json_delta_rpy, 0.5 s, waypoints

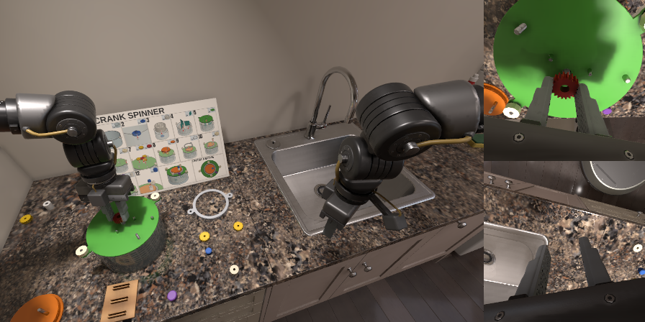R 430 -158 211, 0 0 -100, -79 61 0, 35. L 427 381 147, -17 -3 -98, 13 -99 0, 27. Base. Camera 132 11 674, 72 9 -69, 13 -99 0

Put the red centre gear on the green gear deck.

{"right": {"position": {"x": -0.7, "y": -0.1, "z": 0.2}, "rotation": {"roll": 0.1, "pitch": 0.1, "yaw": 0.1}}, "left": {"position": {"x": 2.0, "y": 0.3, "z": -14.0}, "grip": 0.00}}
